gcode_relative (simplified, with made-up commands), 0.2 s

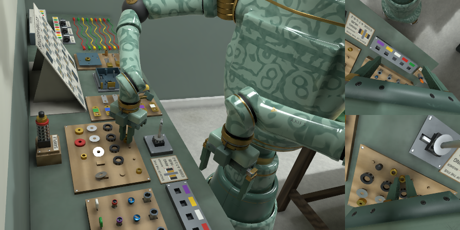R 403 -279 21, 0 0 -100, -28 96 0, 17. L 407 91 145, 0 0 -100, 1 100 0, 110. Base. Camera 935 341 688, -64 -53 -56, -71 69 15

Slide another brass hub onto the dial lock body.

T1 G91 G1 X-5.0 Y4.8 Z29.3 A0.1 B0.0 C-6.0 S0.4
